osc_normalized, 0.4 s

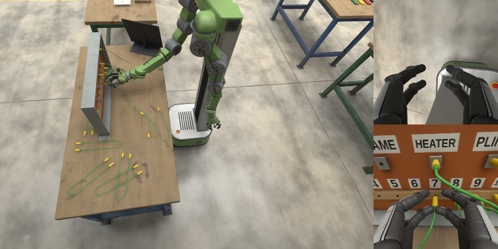R 677 15 943, 96 3 -27, 3 -100 0, 22, tips 18 -19 147, 18 19 146, -18 5 141, -18 -11 144. L -148 275 571, -27 11 -96, 96 1 -27, 40, tips 18 28 147, 18 -28 147, -18 -28 147, -18 28 147. Base. Camera 344 1074 2112, -14 -48 -87, -99 14 8

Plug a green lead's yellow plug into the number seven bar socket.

[0.039, 0.000, 0.004, 0.000, 0.000, 0.000, 0.65, 0.000, 0.000, 0.000, 0.000, 0.000, 0.000, 0.000, 0.000, 0.000, 0.000, 0.000, 0.000, 0.000, 0.000, 0.000, 0.000, 0.000, 0.000, 0.36, 0.000, 0.000, 0.000, 0.000, 0.000, 0.000, 0.000, 0.000, 0.000, 0.000, 0.000, 0.000, 0.000, 0.000, 0.000]
